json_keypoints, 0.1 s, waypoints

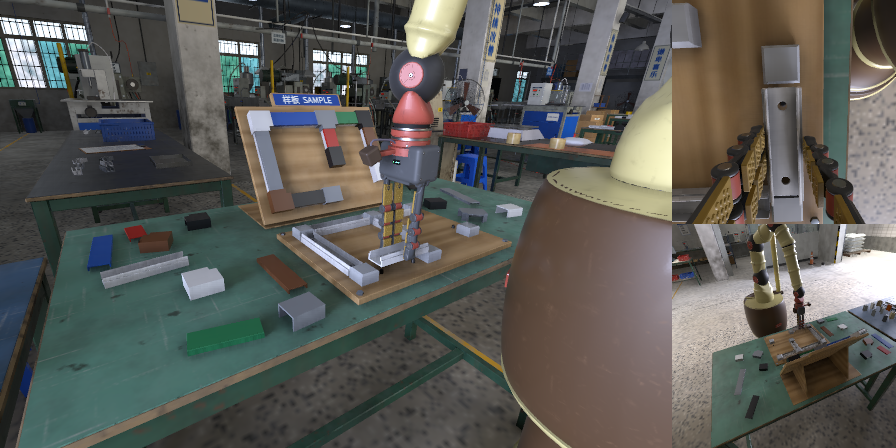R 370 100 61, 0 0 -100, -96 26 0, 35. Base. Camera 98 597 307, 61 -71 -36, -75 -66 2
{"arm": {"points": [369.4, 100.6, 180.6, 396.2, 92.9, 60.7, 343.4, 107.3, 60.4]}, "base": [0.0, 0.0, 0.000]}

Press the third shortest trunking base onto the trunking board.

{"arm": {"points": [369.7, 100.5, 158.2, 379.9, 97.4, 38.2, 360.6, 102.7, 38.1]}, "base": [0.5, -0.6, 0.000]}
